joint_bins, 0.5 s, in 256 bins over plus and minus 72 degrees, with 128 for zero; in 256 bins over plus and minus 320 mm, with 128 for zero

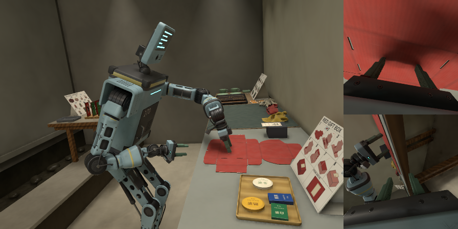R joints 0 27 -40 128 -24 -16 127, 314 -31 20, 75 63 -22, -27 -1 -96, 44. L joints 100 12 -96 80 -120 74 -104, 566 22 17, 29 1 -96, -3 100 0, 80. Torso joints 421. Base. Camera 682 -1320 546, -31 93 -22, 95 29 -11

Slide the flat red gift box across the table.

128 128 128 128 128 128 128 102 127 129 126 141 124 132 140 185 128 128 128 128
